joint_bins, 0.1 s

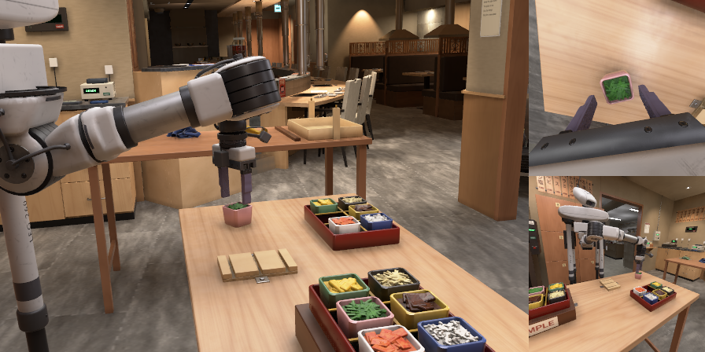R joints 1 106 -95 108 -77 81 64, 530 382 72, 0 0 -100, 65 -76 0, 75. Torso joints 624. Base. Camera 631 -796 405, -3 97 -24, 100 2 -3

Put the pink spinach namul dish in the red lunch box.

128 126 125 128 125 126 126 161 128 128 128 128
